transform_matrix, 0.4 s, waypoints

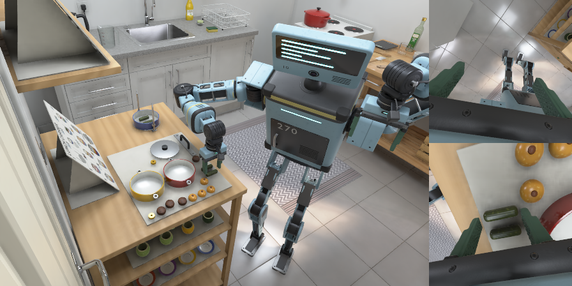R 373 -270 46, 0 1 -100, 92 -40 0, 63. L 341 266 434, 0 0 -100, 0 -100 0, 110. Base. Camera 1240 226 970, -69 -39 -62, -53 84 6
right matrix: 0.402 0.916 0.002 0.373 0.916 -0.402 0.008 -0.270 0.008 -0.002 -1.000 0.046; gripper: 0.063
left matrix: 1.000 0.002 0.002 0.341 0.002 -1.000 -0.002 0.266 0.002 0.002 -1.000 0.434; gripper: 0.110
base: 0.000 0.000 0.000

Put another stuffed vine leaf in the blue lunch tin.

right matrix: 0.402 0.916 0.004 0.373 0.916 -0.402 0.009 -0.270 0.010 0.000 -1.000 0.022
left matrix: 1.000 0.002 0.002 0.341 0.002 -1.000 -0.002 0.266 0.002 0.002 -1.000 0.435
